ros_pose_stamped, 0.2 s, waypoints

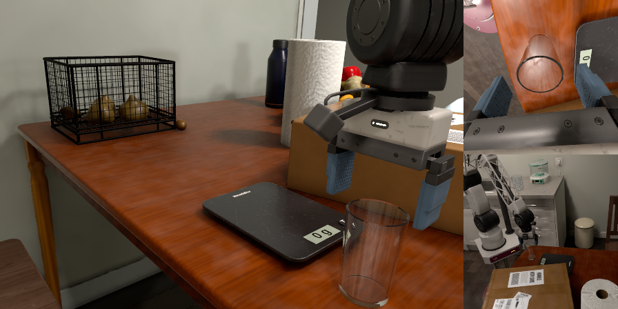R 445 157 879, 0 0 -100, 71 71 0, 94. Camera 47 300 1052, 95 6 -32, 7 -100 4
pose: {position: {x: 0.4454, y: 0.1574, z: 0.8793}, orientation: {x: -0.382, y: -0.924, z: -0.001, w: 0.000}}
gripper: {position: 0.0940}

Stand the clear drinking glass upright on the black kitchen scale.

pose: {position: {x: 0.4454, y: 0.1575, z: 0.8699}, orientation: {x: -0.379, y: -0.925, z: 0.002, w: -0.001}}
